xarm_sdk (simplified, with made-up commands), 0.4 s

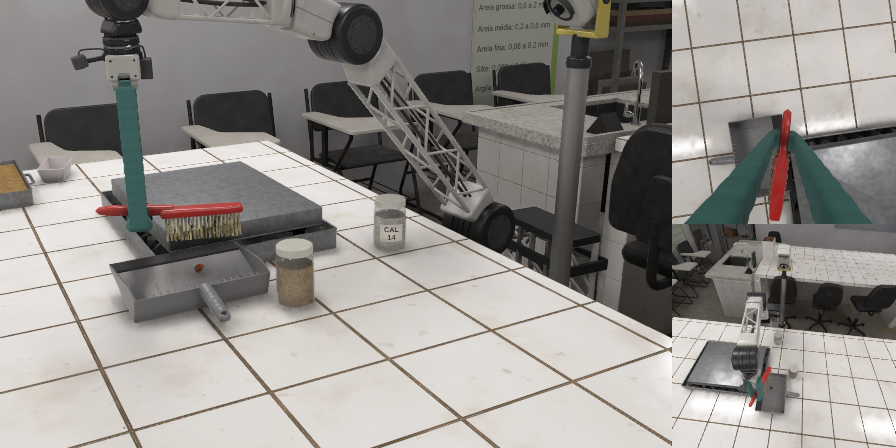R 1000 205 143, -1 -2 -100, -21 -98 2, 16. Camera 1248 1643 609, -40 -86 -33, -91 42 -1
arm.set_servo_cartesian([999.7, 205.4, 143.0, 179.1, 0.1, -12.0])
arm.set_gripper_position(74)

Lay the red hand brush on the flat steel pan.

arm.set_servo_cartesian([999.6, 203.6, 144.0, 179.8, 0.6, -12.0])
arm.set_gripper_position(0)
